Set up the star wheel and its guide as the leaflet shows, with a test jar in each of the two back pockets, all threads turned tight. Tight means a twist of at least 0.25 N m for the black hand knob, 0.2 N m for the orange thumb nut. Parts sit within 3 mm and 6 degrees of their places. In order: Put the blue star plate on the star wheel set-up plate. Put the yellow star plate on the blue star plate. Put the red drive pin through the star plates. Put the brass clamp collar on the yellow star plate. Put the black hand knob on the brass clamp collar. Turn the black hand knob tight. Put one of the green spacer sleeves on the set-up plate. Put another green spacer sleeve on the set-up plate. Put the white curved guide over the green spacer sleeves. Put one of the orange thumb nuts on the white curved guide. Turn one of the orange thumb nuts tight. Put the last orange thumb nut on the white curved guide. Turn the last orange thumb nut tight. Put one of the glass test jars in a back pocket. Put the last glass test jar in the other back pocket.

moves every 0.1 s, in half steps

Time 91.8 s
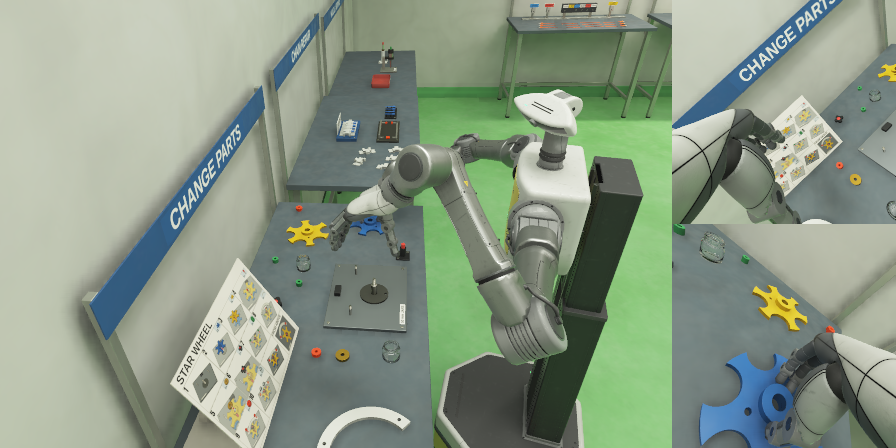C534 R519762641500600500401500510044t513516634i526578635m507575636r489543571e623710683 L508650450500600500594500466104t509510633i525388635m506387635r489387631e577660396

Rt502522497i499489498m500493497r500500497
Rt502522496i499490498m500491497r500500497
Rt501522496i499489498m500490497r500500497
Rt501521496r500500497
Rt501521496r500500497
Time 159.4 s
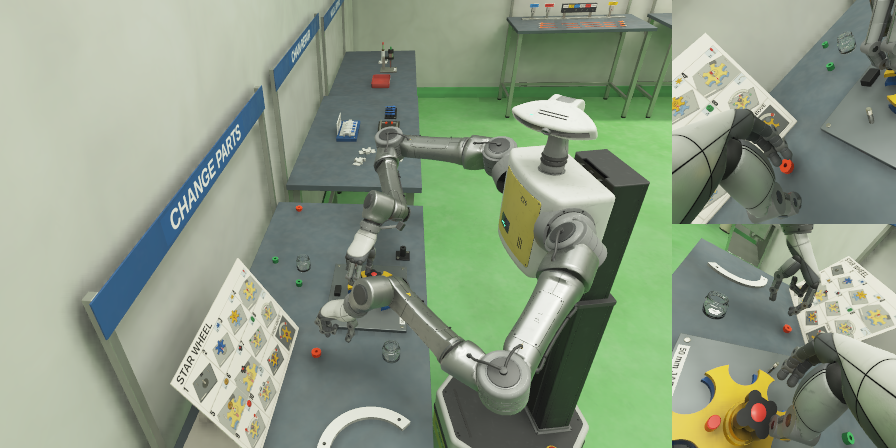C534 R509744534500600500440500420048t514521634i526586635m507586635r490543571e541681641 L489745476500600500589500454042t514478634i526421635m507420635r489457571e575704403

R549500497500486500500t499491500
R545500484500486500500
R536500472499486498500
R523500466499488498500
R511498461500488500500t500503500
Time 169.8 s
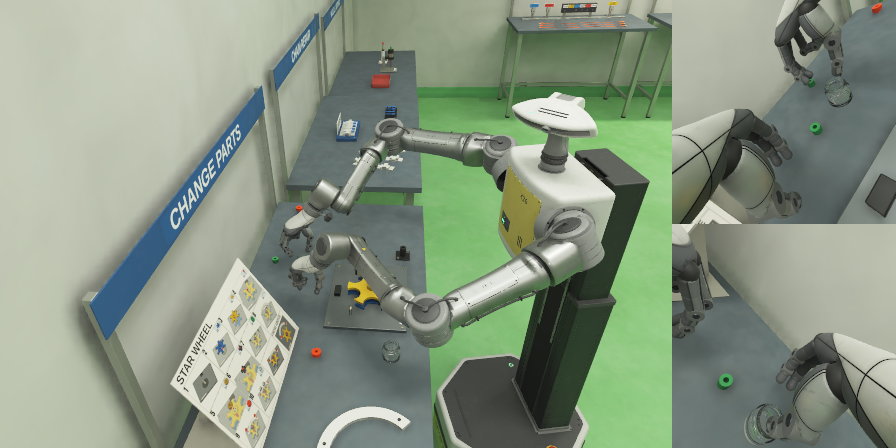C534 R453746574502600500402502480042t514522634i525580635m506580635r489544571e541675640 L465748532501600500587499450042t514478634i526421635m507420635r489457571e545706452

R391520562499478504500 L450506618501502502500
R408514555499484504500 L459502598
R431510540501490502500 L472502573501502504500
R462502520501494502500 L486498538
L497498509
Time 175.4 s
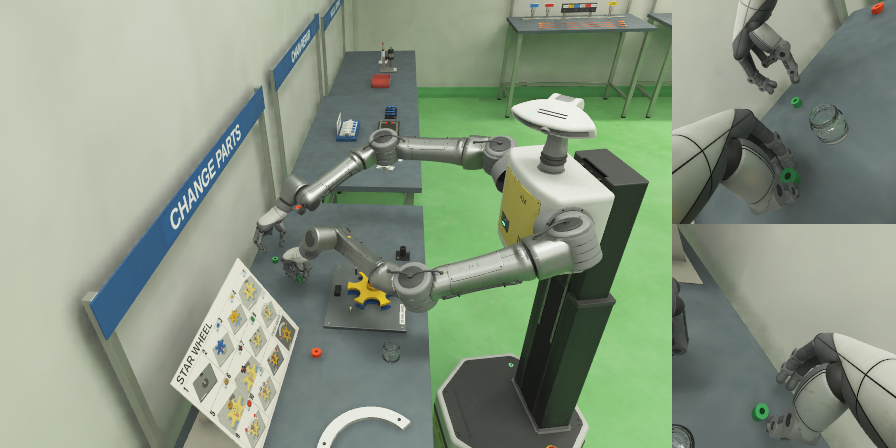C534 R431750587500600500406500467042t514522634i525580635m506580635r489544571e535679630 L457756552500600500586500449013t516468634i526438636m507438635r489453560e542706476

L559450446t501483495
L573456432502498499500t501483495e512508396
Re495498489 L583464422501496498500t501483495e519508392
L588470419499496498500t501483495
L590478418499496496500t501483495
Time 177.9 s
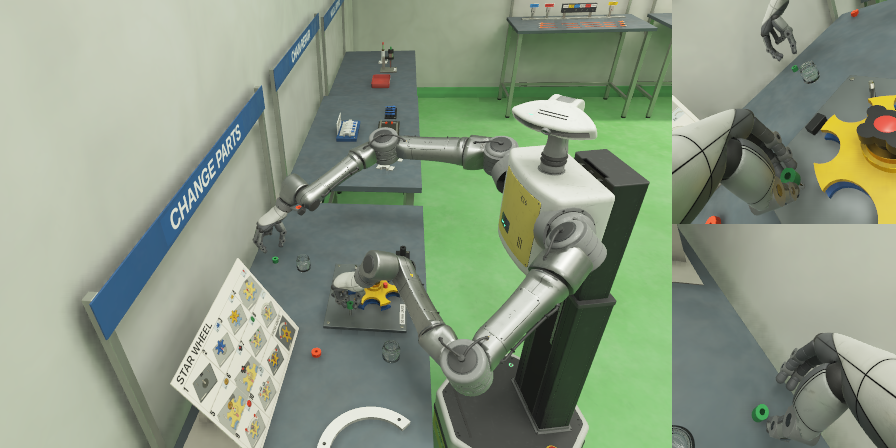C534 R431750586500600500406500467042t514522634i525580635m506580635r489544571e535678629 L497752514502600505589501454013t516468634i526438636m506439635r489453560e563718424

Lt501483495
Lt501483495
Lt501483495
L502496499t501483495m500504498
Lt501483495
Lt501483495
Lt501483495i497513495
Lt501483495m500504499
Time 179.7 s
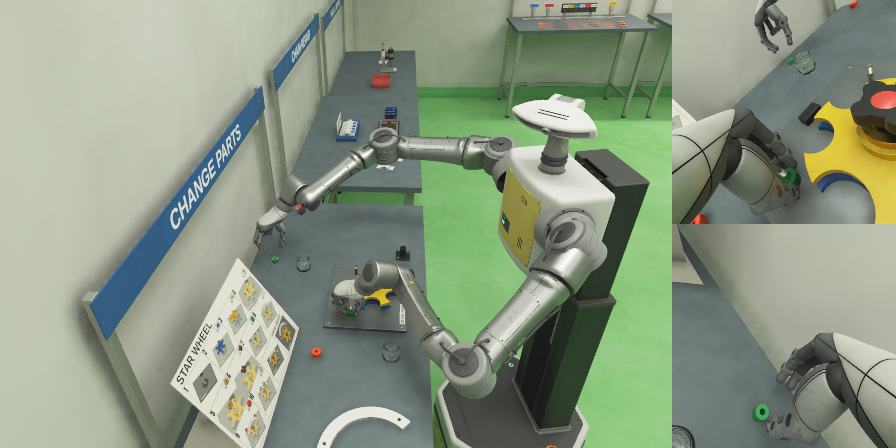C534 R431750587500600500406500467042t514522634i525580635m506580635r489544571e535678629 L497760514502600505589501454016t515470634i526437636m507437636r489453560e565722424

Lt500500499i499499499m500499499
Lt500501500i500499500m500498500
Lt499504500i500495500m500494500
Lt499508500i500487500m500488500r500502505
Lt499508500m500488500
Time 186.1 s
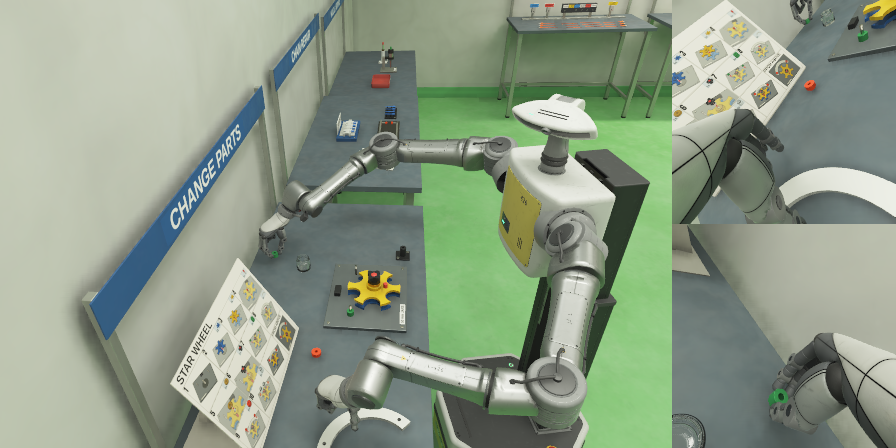C534 R433754586500600500406500465013t516536634i526566636m507565636r489547560e535682630 L489753423500600500575500433057t510500634i517400637m507453580r489457571e592693388

R560432484500490500500t501517494 Lt502489498i500503498
R585446476500486500500t501517494 Lt502490495i499504499
R604466470500482500500t501517495 Lt502491492i499507497
R617484464499480498500t501517495 Lt503491490i500510493
R624498462499478496500t501517495e534486548 Lt501494494i500510490
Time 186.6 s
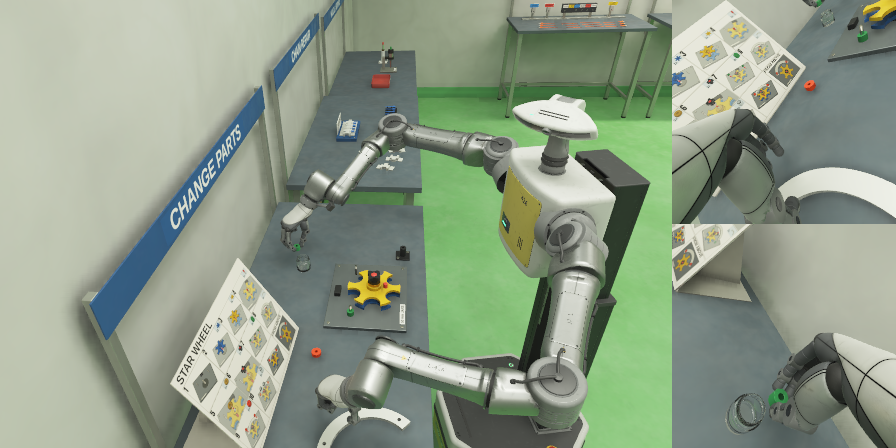C534 R457744578499600501412499453013t516536634i526566636m507565636r489547560e544672646 L489753423500600500575500433035t514483624i516412631m507453580r489457571e592693388

R626504460497478497500t501517494e534492544 Lt501497496i501509491
R626506460498478499500t501517494e533500538 Lt500498499i500504495e495504504
R628512461499478498500t501517494e529510535 Li500503498
R624506460499480498500t501517494e523502528
R624512460499482496500t501517495e519512521 Lt500498500
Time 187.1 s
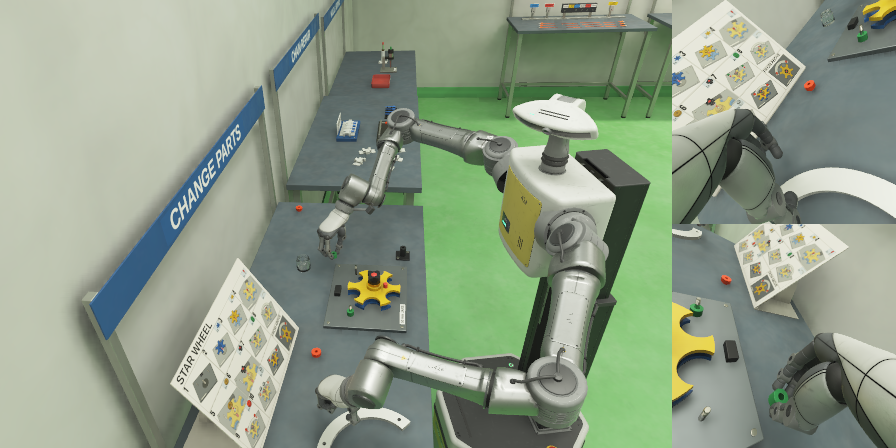C534 R485746569499600500421499439013t516536634i526566636m507565636r489547560e553672657 L489753423500600500575500433029t514481623i516419624m507453580r489457571e592693389

R608506465499484498500t501517495 L501498502t499500502i500503499
R590508473499488498500t501517495 Lt500496501i501507499m500500498r500500498
R559502482t501517494 Lt500499499i500500501m499500500r500499500
R529502491t501517494 Lt500498499i500501500m500500499r500500499
Rt501517494 Lt500501499i499496501m500500501r500500501
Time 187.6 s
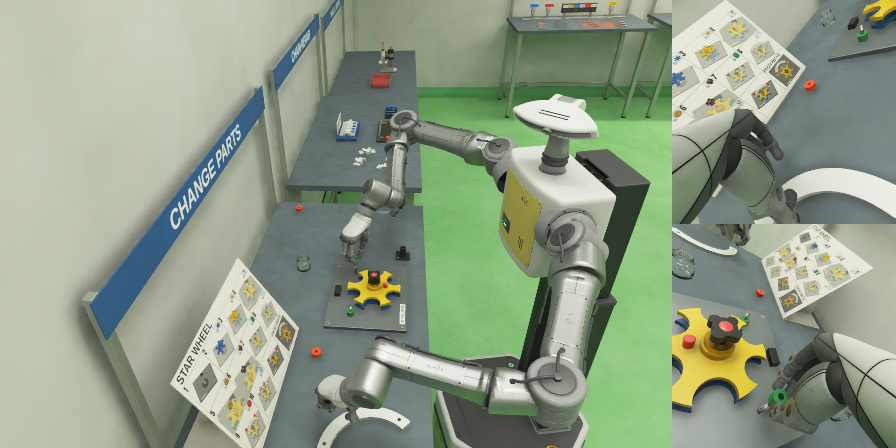C534 R504747562499600500426499433013t516536634i526566636m507565636r489547560e556675660 L489753423500600500575500433025t515479623i517422624m506453579r489456571e592693389

R502500501t501517495 Li500498500
R502500501499498498500t501517495m499492496
Rt501517495
Rt501517494
Rt501517494
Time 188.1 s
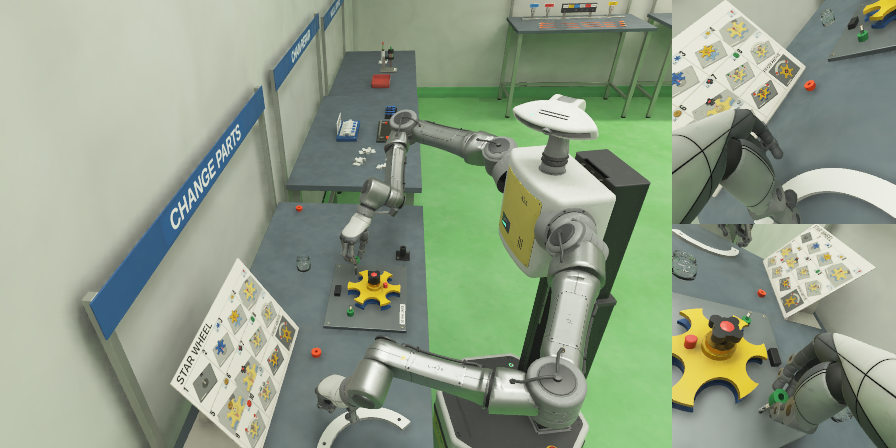C534 R504747562500600500427500432013t516536634i526566636m506565635r489547560e556675660 L489753423500600500575500433027t515479622i517420624m507453580r489456571e592693389

Rt501517494
R501498502t501517495
Rt501517495
R501498502t501517495
Rt501517494
Rt501517494
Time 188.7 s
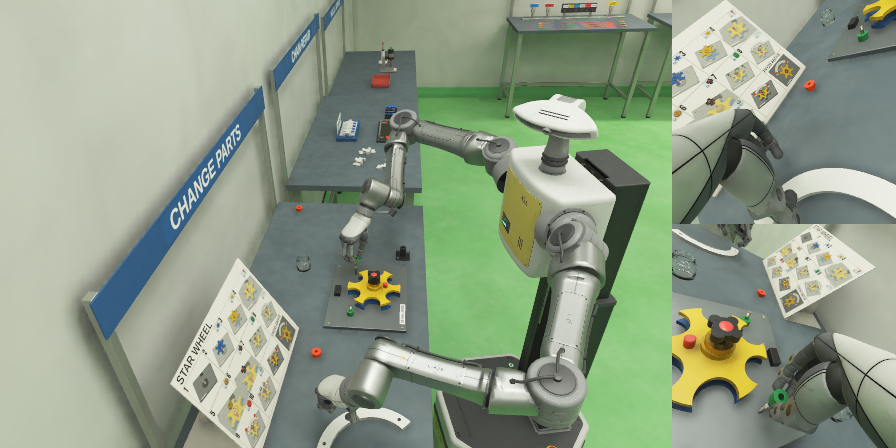C534 R504747562500600500427500432013t516536634i526566636m506565635r489547560e556675660 L489753423500600500575500433027t515479622i517420624m507453580r489456571e592693389

Rt501517494
R502500501t501517495
R501508502494502500500t501517495
R501514504487502500500t501517495
R502516506489500499500t501517494
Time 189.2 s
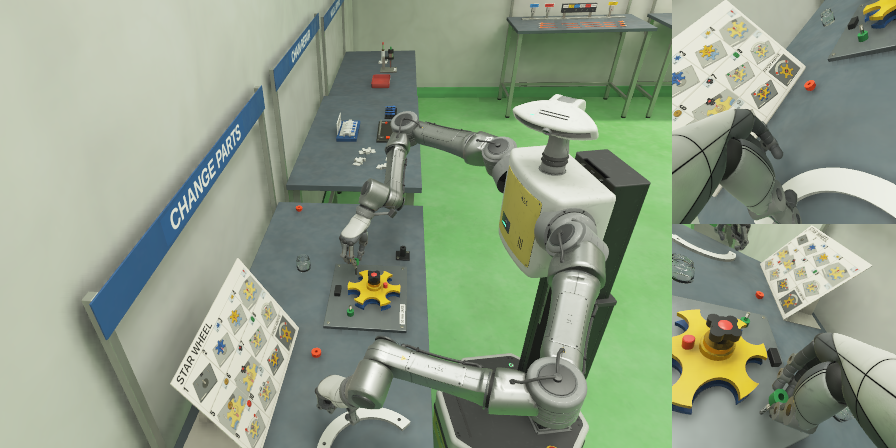C534 R504749562500600496426497433013t516536635i526566636m506565635r489547560e557677661 L489753423500600500575500433027t515479622i517420624m507453580r489456571e592693389

R501514504t500517494
R502516499498500501500t500517494
R502514499t500517494
R502508501t500517494
Rt500517494
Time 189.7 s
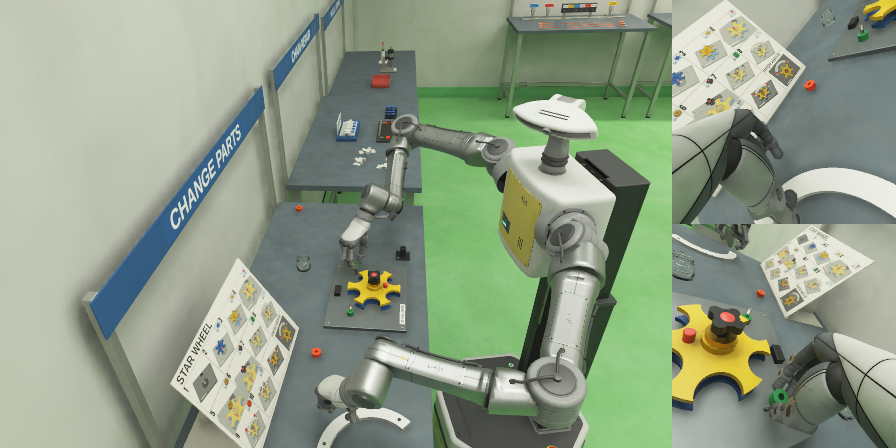C534 R504752562500600493426496432013t516536634i526566636m506565635r489547560e558680662 L489753423500600500575500433027t515479622i517420624m507453580r489456571e592693389

Rt500517494m500493497
Rt500517494i499490496
R502500499t500517494
R502510499t500517495
R502522501t500517494
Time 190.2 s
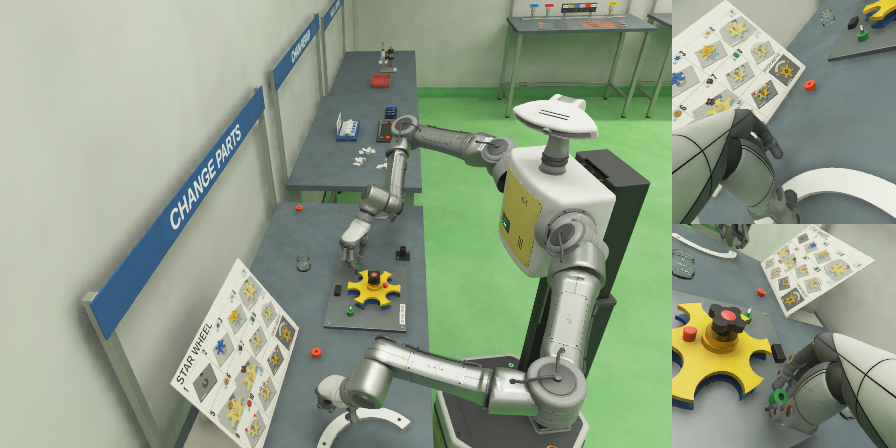C534 R504754562500600493426496433013t516536634i526566635m506565635r489547560e558681661 L489753423500600500575500433027t515479622i517420624m507453580r489456571e592693389

R502530501t500517494i498491497
R502530501t500517494
R502524501t500517494
R502516501t500513496i498493498m500495498
R502508501t500504499i500498499m500498499
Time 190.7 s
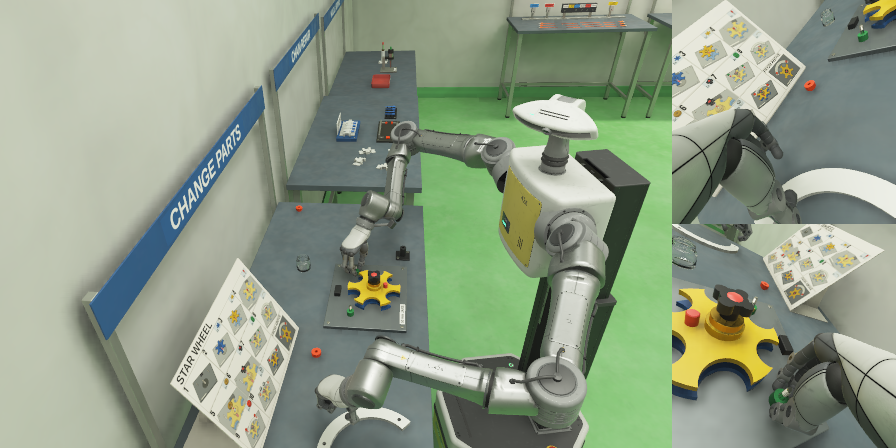C534 R504760562501600493426496433013t516536634i526566635m506565635r489547560e558686661 L489753423500600500575500433027t515479622i517420624m507453580r489456571e592693389

Rt500499500i501500500m500501500
Ri500501500
Rt500499500m500501500
Ri499501500m500501500
Rt500497500i500503500m500503500
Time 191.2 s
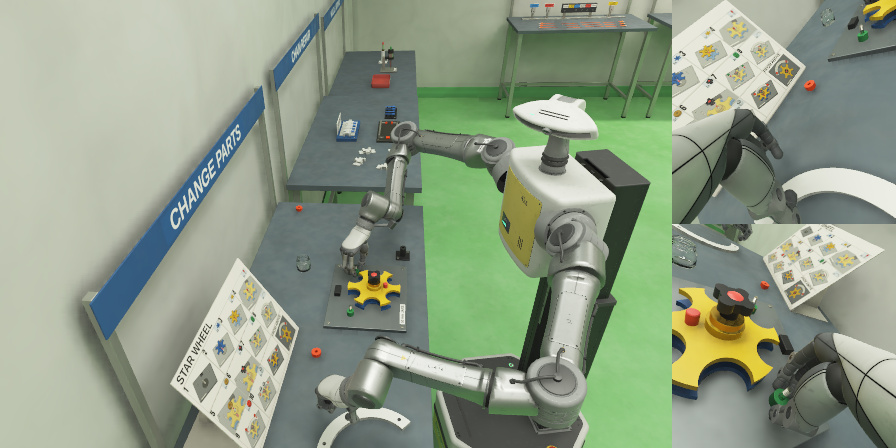C534 R504760562500600493426496433018t516534634i526568635m506567635r489547560e558686661 L489753423500600500575500433027t515479622i517420624m507453580r489456571e592693389

Rt499493500i500507500m500508500r500499503
Rt499491500i500509500m500509500r500497506
Ri500506500r500497507
Rm501503500r500498507
Rr500500505
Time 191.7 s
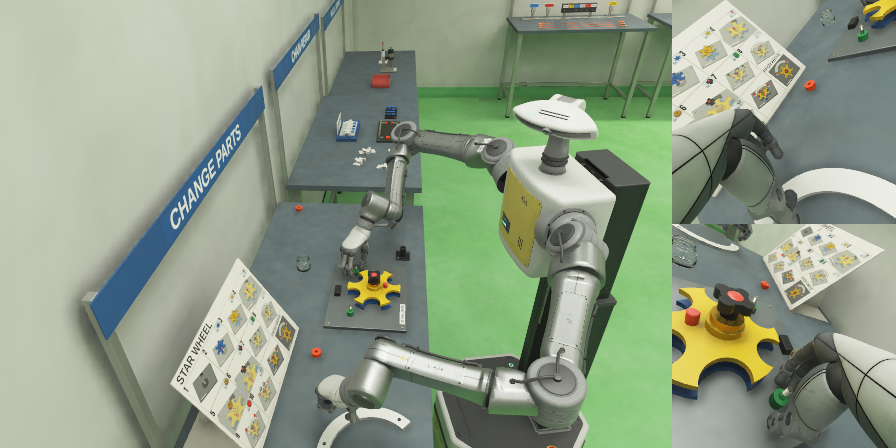C534 R504760562500600493426496433035t514525634i526577635m506576635r489543569e558687661 L489753423500600500575500433027t515479622i517420624m507453580r489456571e592693389

hold
Rr500500502
hold
Ri499500500
R502496501
R502494501
hold
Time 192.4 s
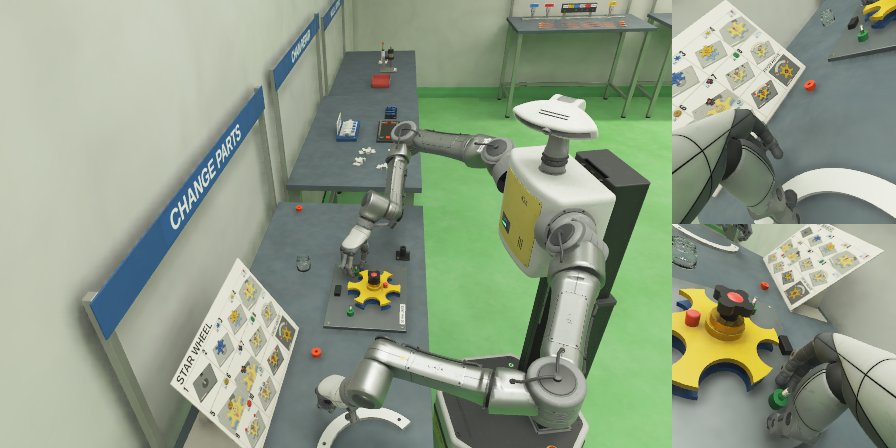C534 R504760562500600493426496432036t514524634i525577635m507576635r489543571e558686661 L489753423500600500575500433027t515479622i517420624m507453580r489456571e592693389

R501496502
R501496502
hold
hold
hold
R501474504500502500500t500497500i500503500m500504500 L502520501
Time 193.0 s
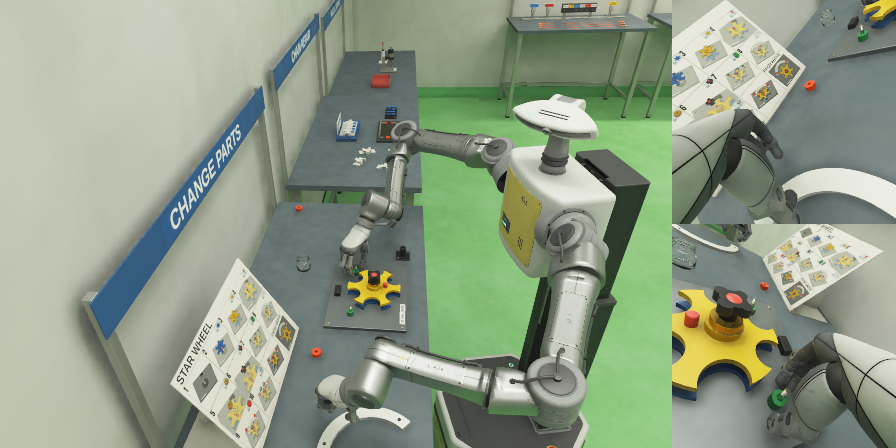C534 R504759563500600493426496433036t514524634i525577635m507576635r489543571e558686661 L489754423500600500575500433027t515479622i517420624m507453580r489456571e592693389

R495450512500504500500t499495500i500505500m500505500e499456504 L502542501
R481442539500508500500m500505500 L502554501
R469450568500512500500 L502550501
R456466595502518499500 L502538501
R449480606502524499500 L503522503t500498500i500502500
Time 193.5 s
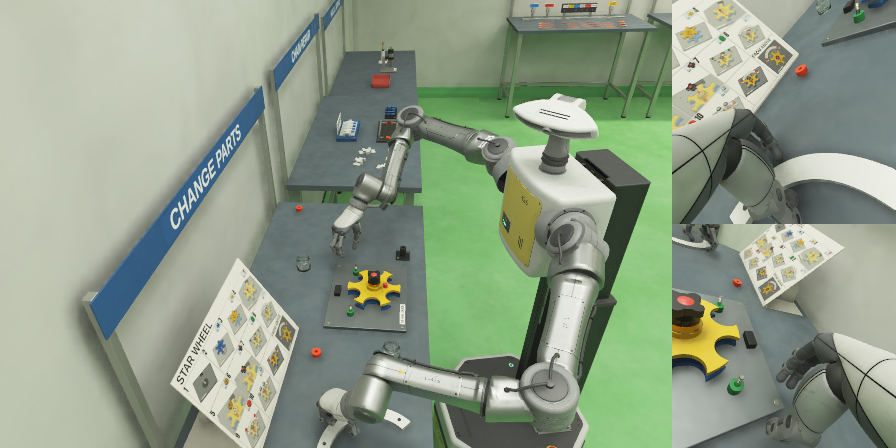C534 R496748578500600494419496441046t513520634i525582635m507582635r489543571e564674666 L489766423500600501575500433027t515479622i517420624m507453580r489456571e591699390

R444492611502528499500 L501510502t501495500i501505500
R444498611502528501500 Li501505500
R444500611502530501500e518484511 Lt501495500i501505500
R445502613504532499500 Lt501495500i500505500
R444500611504532499500 Lt501495500i500505500
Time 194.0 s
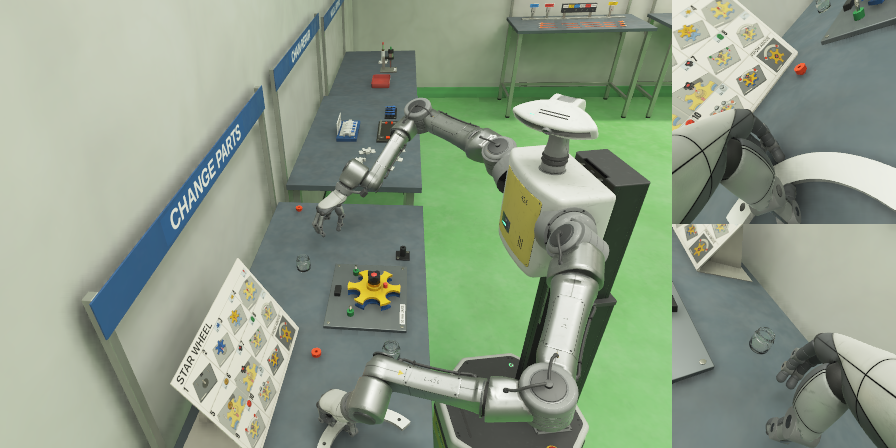C534 R481748607500600496406498465046t513520634i525582635m507582635r489543571e571669671 L489767423500600500575500433016t516472622i518427624m507453580r489456571e591700391

R446502611504532501500 Lt501495500i500505500
R444502611504534501500 Lt501495500i501505500
R444502611502534501500 Lt501495498i501505498
R443502609502532499500 Lt501484494i503515493m500500497r500500497
R445502609504530499500e479504486 Lt503475490i505524487
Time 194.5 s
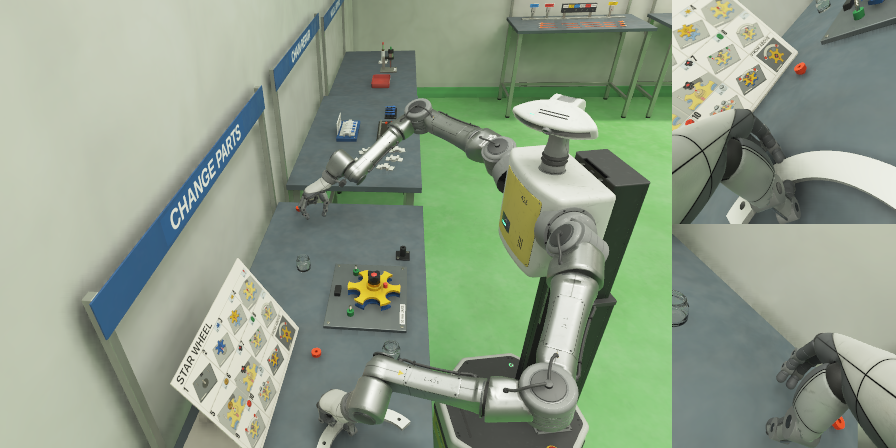C534 R466749636500600497400499493046t513520634i525582635m507582635r489543571e571669672 L489767423500600500575500433011t517469622i518430623m507453578r489456570e591700391

R443500609504530501500e471506482 Lt503473489i505526486m500500496r500500497e494496502
R443500609504528501500 Lt502473489m500500497r500500497
R445500609504524499500 Lt502473489i505526486m500500497r500500497
R446502604502522499500 Lt502473489m500500497r500500497
R454500589502516501500 Lt502473489m500500497r500499497
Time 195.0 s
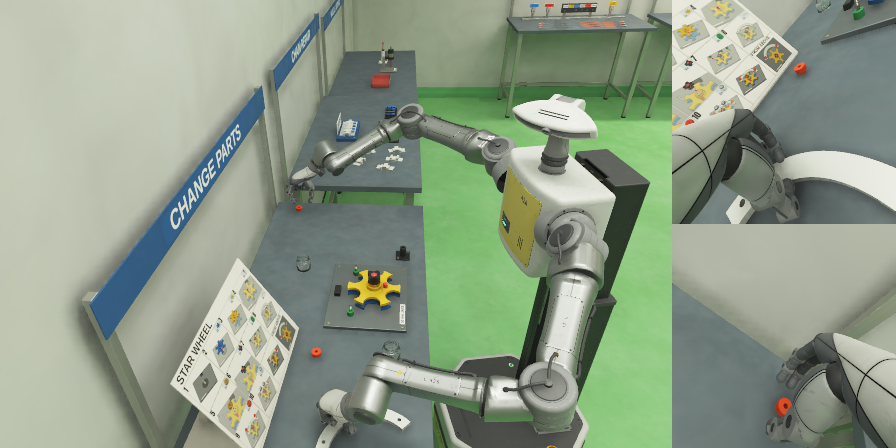C534 R452749665500600498401501515046t513520634i525582635m507582635r489543571e563672666 L489767423500600500575500433010t517468621i520429623m507453573r489456565e591700391

R466500567502512501500 Lt503473490m500500497r500499497
R482500537 Lt502474490m500500497r500499497
Lt503474490m500500497r500499497
R502498499 Lt503474490m500499497
Lt503474490r500499499
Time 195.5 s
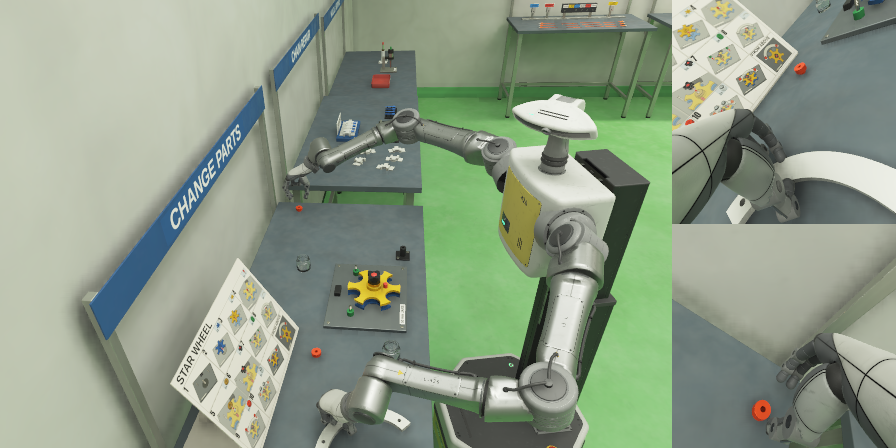C534 R448749672500600499402500519046t513520634i525582635m507582635r489543571e559675663 L489767423500600500575500433010t517468622i520429623m507452569r489455561e591699390

Lt503474490r500499499
L502498501t503474490m500499499
Lt503474490
R503498495 Lt503474490
Lt503474490
Lt503474490
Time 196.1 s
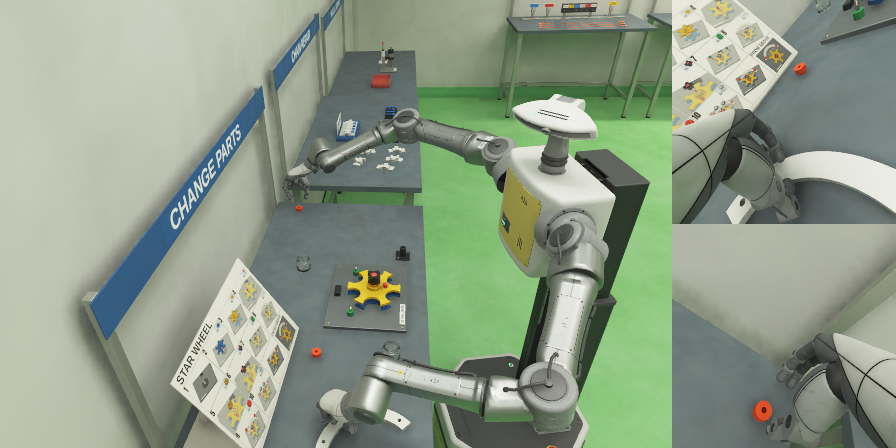C534 R448749671500600500402500519046t513520634i525582635m507582635r489543571e559675663 L489767423500600500575500433011t517468622i520429623m507451567r489454560e591699390

Lt503474490
Lt503474490
L502490499t504474490
L502476499t504474490
L502462499t504474490
L502452501t504474490
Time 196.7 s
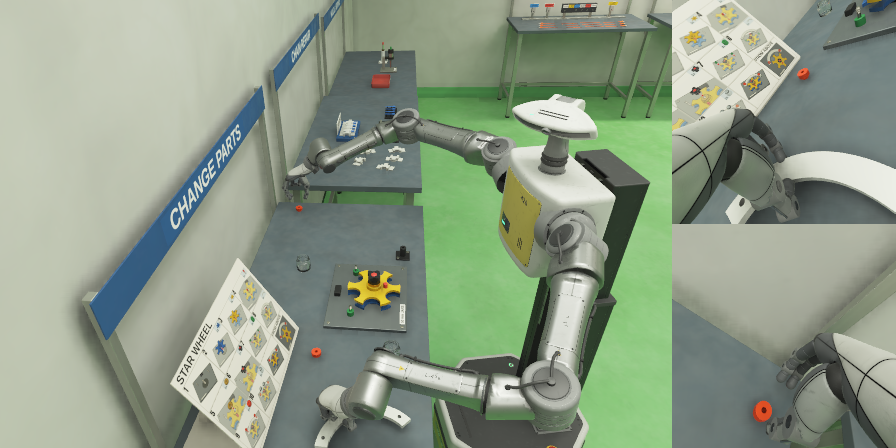C534 R448749671500600500402500519046t513520634i525582635m507582635r489543571e559675663 L489762423500600500575500433011t517467622i520429623m507451567r489454560e591698390

L502452499t504474490
L502456499t504474489
L502468501
R502498499
hold
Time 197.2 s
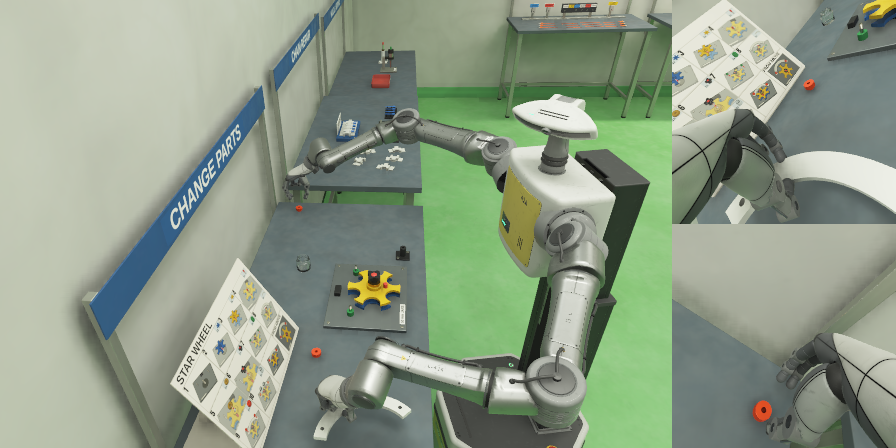C534 R448749671500600500402500519046t513520634i525582635m507582635r489543571e559675663 L489754423500600500575500433011t517467621i520429623m507451567r489454560e592693389

hold
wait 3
L503498497
hold
hold
hold
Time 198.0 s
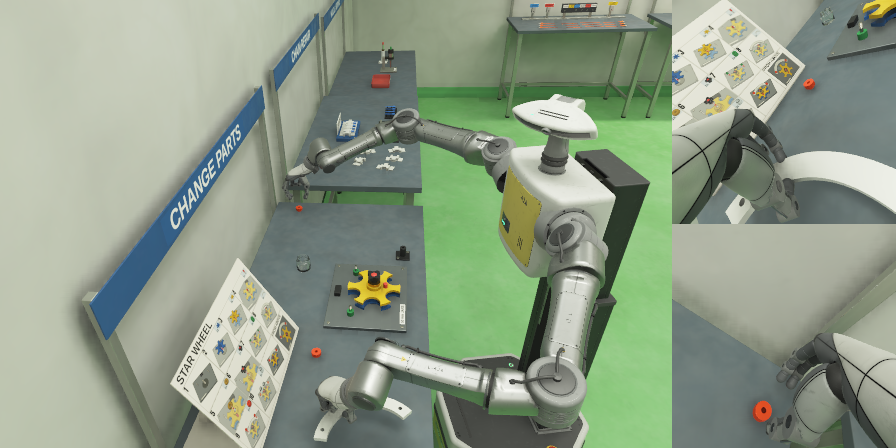C534 R448749671500600500402500519046t513520634i525582635m507582635r489543571e559675663 L489754423500600500575500433011t517467621i520429623m507451567r489454560e592694389

L503490530500494500500
L502482562500488500500
L502474596500482500500
L501468615501474502500
L503466625501468502500
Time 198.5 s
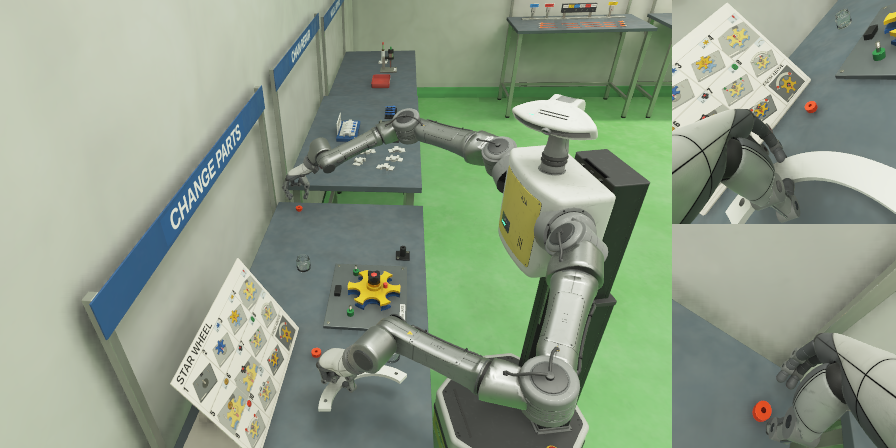C534 R448749671500600500402500519046t513520634i525582635m507582635r489543571e559675663 L489749443500600500584500446011t517467621i520429623m507451567r489454560e590694390

L503466627501464502500
L503466625501460502500
L503466625501458502500
L503466625501456502500
L503466625501454502500
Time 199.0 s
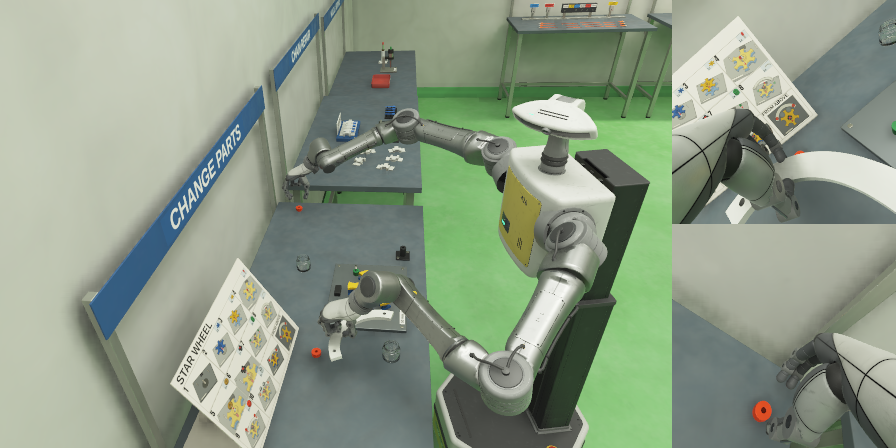C534 R448750671500600500402500519046t513520634i525582635m507582635r489543571e559675663 L489741476498600500598502480011t517467621i520429623m507451567r489454560e576704402

L503466627501454502500t506473490
L503466627501454502500
L503468625499456502500e409508628
L503470625499458502500t506474489i503527485e416500636
L502484623498460501500t506474489e430502641
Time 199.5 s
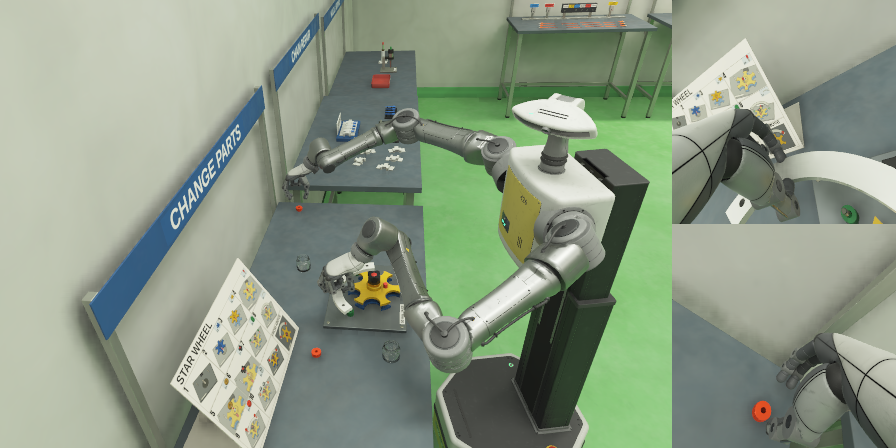C534 R448750671500600500402500519046t513520634i525582635m507582635r489543571e559675663 L489733509496600499598504520011t517467622i520429623m507451567r489454560e553709432

L504506616500464500500t507474489e448510639
L502538596500470500500t507474489e471520618
L503564570500474500500t507474489i504527486e491532588
L503576539498480501500t507474489
L503570516499486502500t507474489
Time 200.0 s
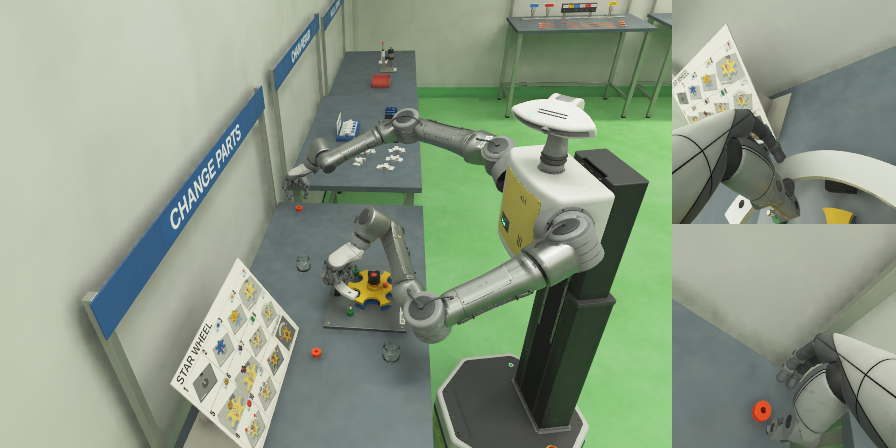C534 R448750671500600499402500519046t513520634i525582635m507582635r489543571e559674663 L489746528497600497590504543011t517467622i519429623m507451567r489454560e547715459

L503542503501494502500t507474489
Lt507474489
L503498497t507474489
Lt507474489
Lt507474489
Lt507474489
L501498498t507474489
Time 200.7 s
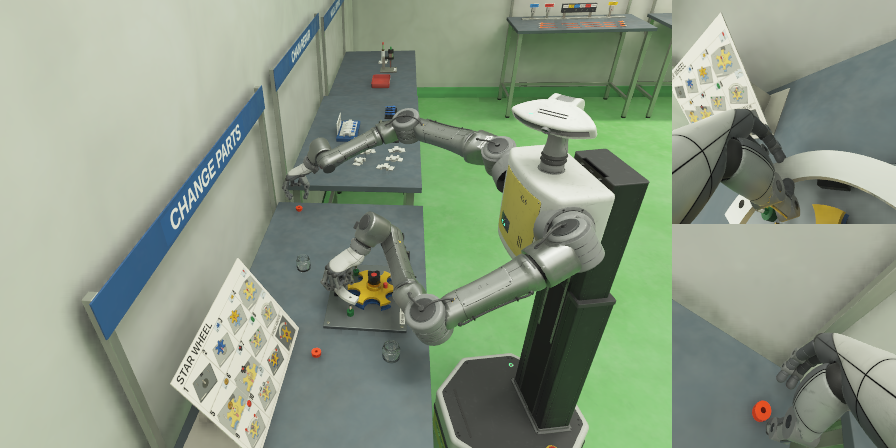C534 R448750671500600499402500519046t513520634i525582635m507582635r489543571e559674663 L489750529496600497590505544011t517467622i519429623m507451567r489454560e548718460

L501498496t507474489
Lt507474489
Lt507474489
Lt507474489
Lt507474489
L504502499504502499500t507474489
L505510496508504500500t507474489
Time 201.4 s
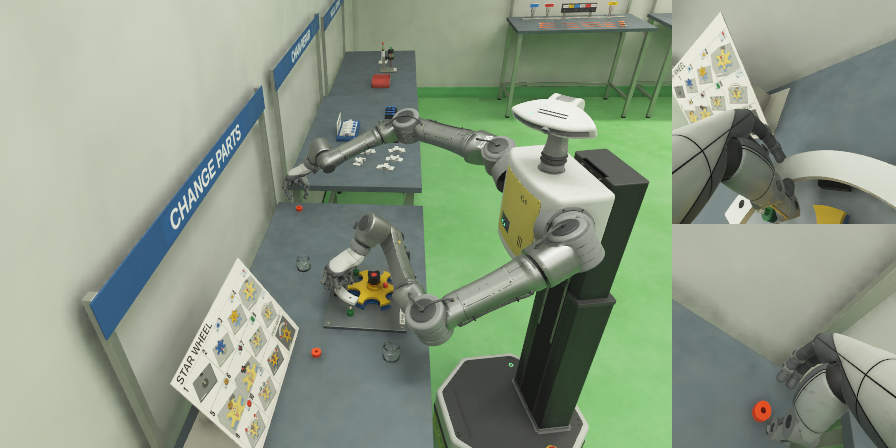C534 R448750671500600499402500519046t513520634i525582635m507582635r489543571e559674663 L489750528497600498590504544011t517467622i519429623m507451567r489454560e548718460

L505514496508506500500t507474489
L503514497506506498500t507474489
L503514497504504499500t507474489
L503512497t507474489
L504510499t508474489
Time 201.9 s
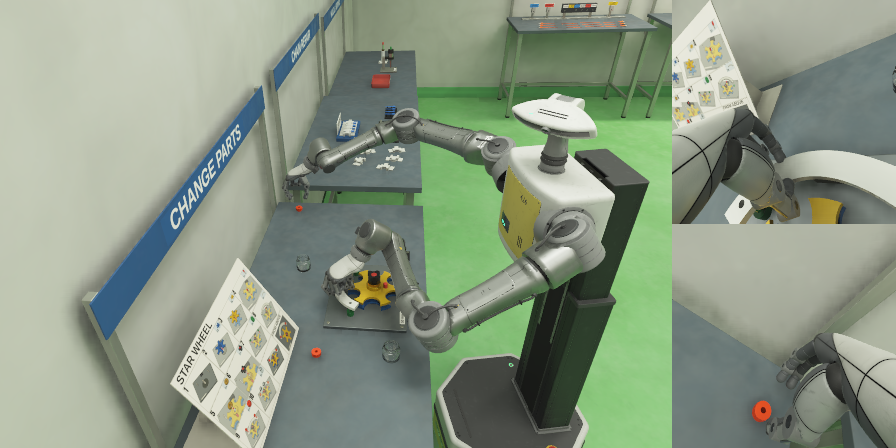C534 R448750671500600499402500519046t513520634i525582635m507582635r489543571e559674663 L490755528497600502591501541011t517467622i519429623m507451567r489454560e550721457

L502510499t508474489
L501508498t508474489
Lt508474489
Lt508474489
Lt508474489i504527485
Lt508474489
L504504499t508474489
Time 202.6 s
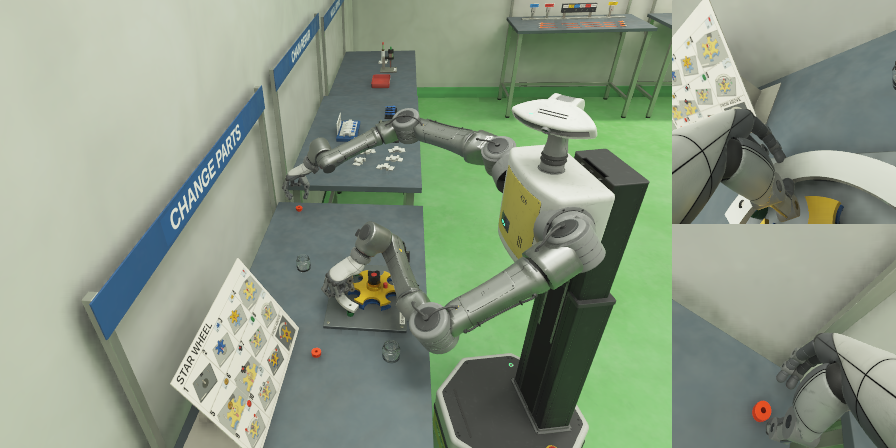C534 R448750671500600499402500519046t513520634i525582635m507582635r489543571e559674663 L490756528497600502591501541011t517467622i519429623m507451567r489454560e551722457

L504512499t508474489
L502516499t508474489e501502502
L501514498t508474489
L501512498t504486496i501515494
Lt500500501i500501500
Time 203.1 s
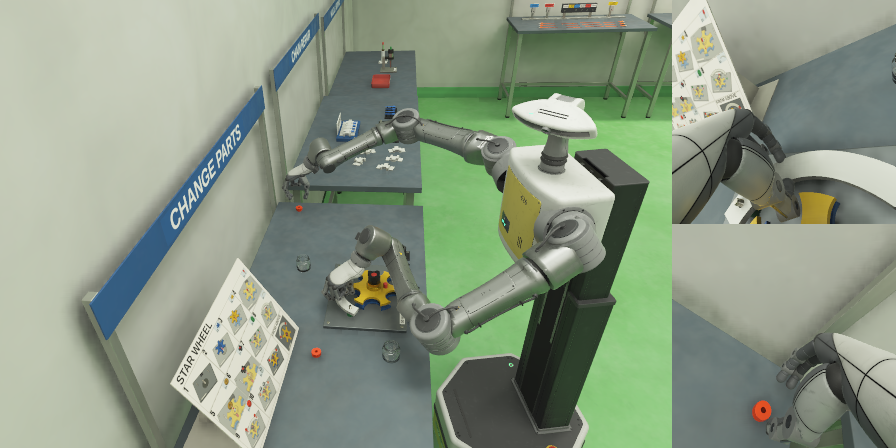C534 R448750671500600499402500519046t513520634i525582635m507582635r489543571e559675663 L490760528497600502591501541011t517467622i519429623m507451567r489454560e551723457

Lt500501500i500499500
hold
Lt500500499
Lt500501500i500499500
Lt499505500i500496500m500500501r500500501
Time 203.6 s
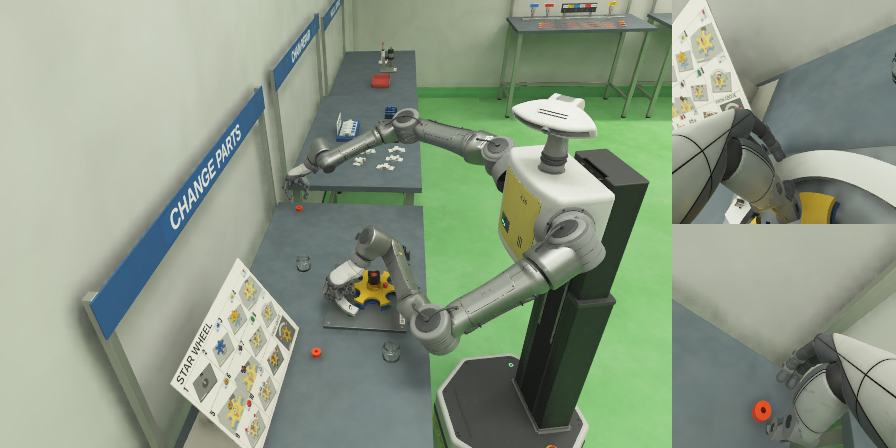C534 R448750671500600499402500519046t513520634i525582635m507582635r489543571e559675663 L490760528497600502591501541015t516470622i519427623m507451567r489454560e551723457

Lt499509500i499492500m500501506r500502505
Li498494500r500501506
Lt499504500i498498500m500500506r500501506
Li499501500m500500506r500501506
Lm500501506r500501505
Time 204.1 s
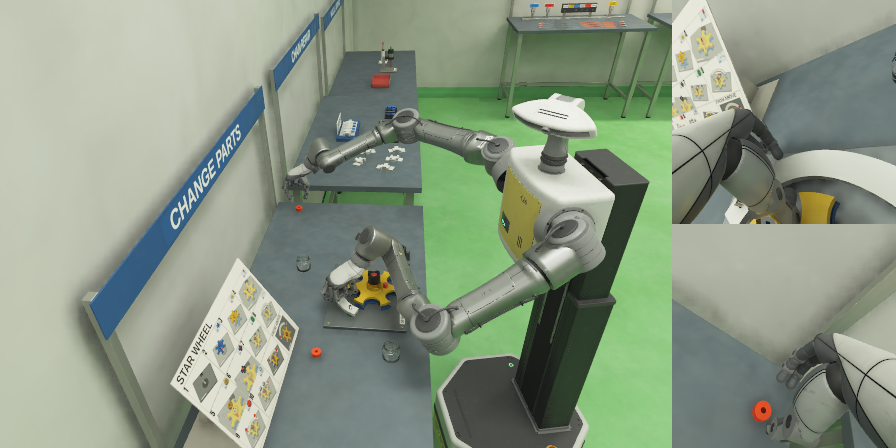C534 R448750671500600499402500519046t513520634i525582635m507582635r489543571e559675663 L490760528497600502591501541025t515478622i517421623m507452575r489456567e551723457

Lm500501505
hold
hold
hold
L504496499
L504494499
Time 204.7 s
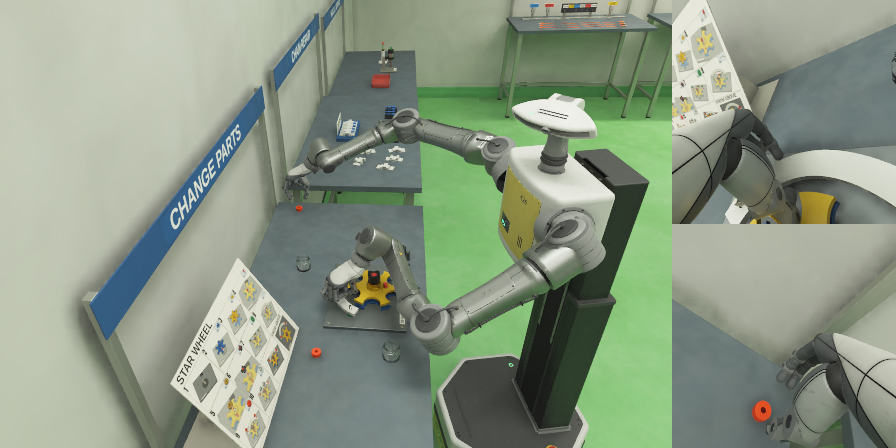C534 R448750671500600499402500519046t513520634i525582635m507582635r489543571e559675663 L490760528497600502591501541024t515478622i517421623m507453580r489456571e551723457

L501494498
L501494498
hold
hold
hold
R504520499 L503474497
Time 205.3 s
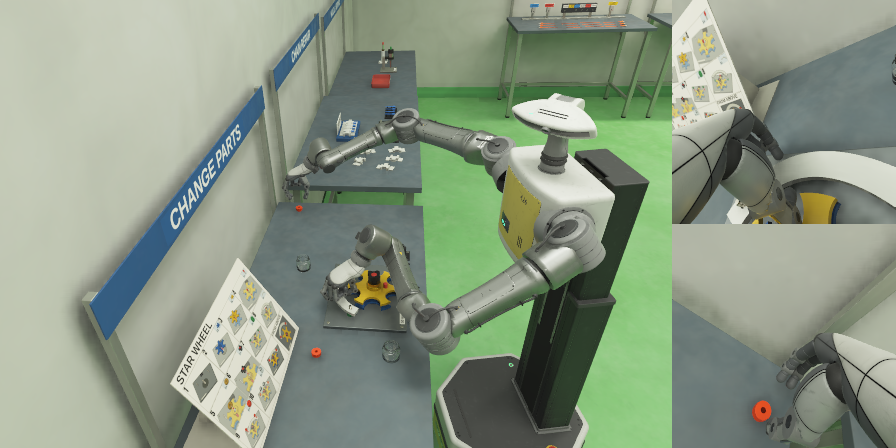C534 R448750671500600499402500519046t513520634i525582635m507582635r489543571e559675663 L490759528497600502591501541024t515478622i517421623m507453580r489456571e551722457

R504542499 L500454492
R504552499 L491452469
R503548497e482528482 L482466443499502498500e497474457
R503536497 L473476410499504498500e506472429
R503522495t501504500i500498500m500498500 L466484387499506498500e514474416
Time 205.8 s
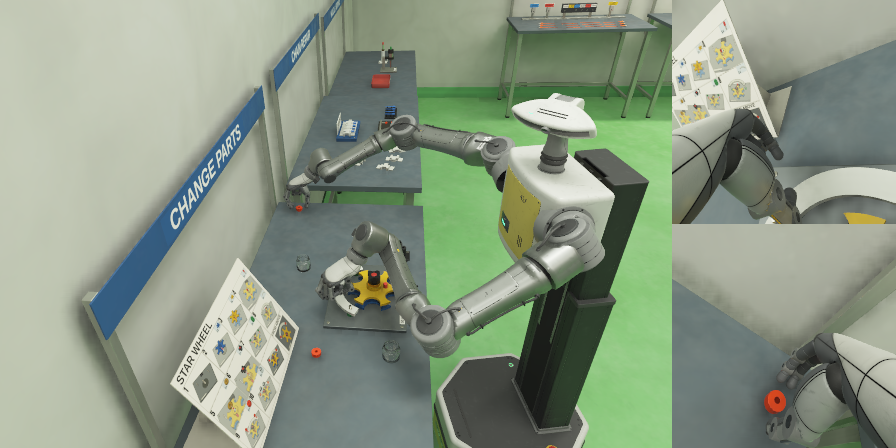C534 R448761672500600499402500519046t513520634i525582635m507582635r489543571e557680660 L486750518498600502592501539024t515478622i517421623m507453580r489456571e551717448

R505510496t501507500i500495500m500495500 L463492378498506499500e522478414
Rm500495500 L463496378498506499500e526478421
Rt501505500i500495500m500495500 L461496380498506499500e528478427
Rt501504500i500495500m500495500 L465498385499506498500e526478436
Rt501504500i500495500m500495500 L471498404
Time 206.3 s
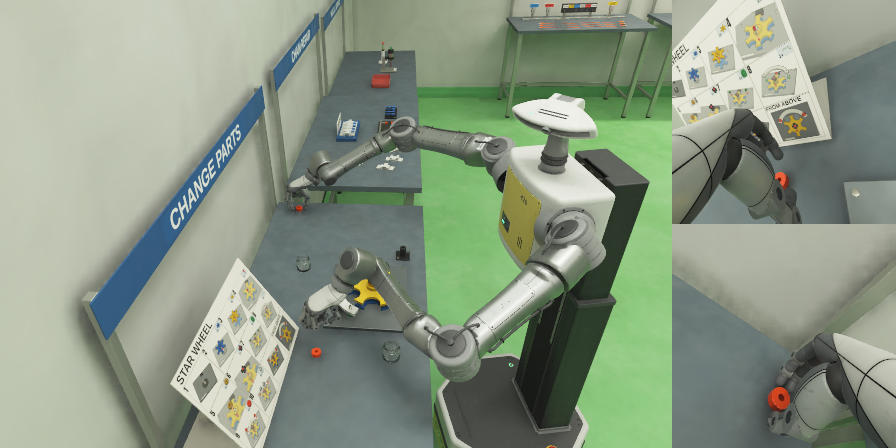C534 R448763672500600499402500519031t515527634i525575635m507575635r489543571e557682660 L476749487500600500594500534024t515478622i517421623m507453580r489456571e557711427

Rt501504500i500495500m500495500 L478498429498502501500
Rt501504500i500495500m500495500 L491498463
Rt501504500i500495500m500495500
Rt500501500i500495500m500495500
Ri500499500m500499500
